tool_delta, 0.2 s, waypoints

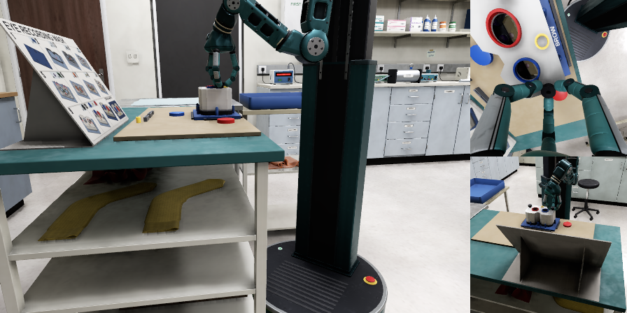R -45 26 1033, 1 100 0, 72 -1 -69, 24, tips 0 -21 151, 17 10 152, -17 10 152. Base. Camera 1014, 0 26 97, 100 1 0

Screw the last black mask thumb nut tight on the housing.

R500500500500500454502t500499501i501500500m499500500 B500500500
